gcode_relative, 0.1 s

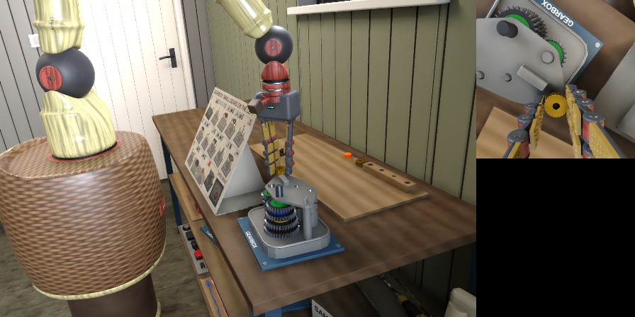R 522 -87 147, 0 0 -100, -78 63 0, 27. Base. Camera 428 -911 494, -1 93 -36, 99 -3 -10

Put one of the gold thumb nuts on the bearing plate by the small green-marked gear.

G91 G1 X0.0 Y0.0 Z0.0 A0.0 B0.0 C-5.9 S36.9
